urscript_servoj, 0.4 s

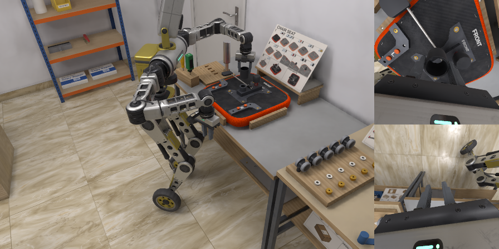R joints 95 85 -91 116 -88 92 -29, 354 -382 208, 1 1 -100, -87 49 0, 26. L joints 87 60 -85 108 89 -94 -45, 424 272 197, 0 1 -100, 100 -5 0, 53. Torso joints 394. Base. Camera 636 -1413 1127, -27 74 -62, 95 29 -7
servoj([1.6564, 1.4834, -1.5943, 2.0274, -1.5306, 1.6072, -0.5109]) # right
rq_move(194) # right
servoj([1.5206, 1.0425, -1.4801, 1.8782, 1.5575, -1.6335, -0.7854]) # left
rq_move(132) # left
set_torso([0.394])
set_base([0.000, 0.000, 0.0000])

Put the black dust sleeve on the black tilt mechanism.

servoj([1.6584, 1.4832, -1.5927, 2.0286, -1.5287, 1.6104, -0.5094]) # right
servoj([1.5209, 0.8618, -1.5050, 1.8720, 1.5482, -1.6139, -0.6115]) # left
rq_move(156) # left
set_torso([0.393])
set_base([0.000, 0.000, 0.0002])
